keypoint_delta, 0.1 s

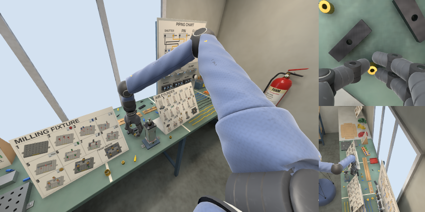R -178 604 532, 1 100 -1, 98 -1 -18, 5, tips 0 -15 175, 15 10 175, -15 15 178. Base. Camera 633, 0 57 82, 100 0 0

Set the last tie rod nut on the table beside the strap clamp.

R501507500503501500494501501t500505498i500501500m500491497 B500500500
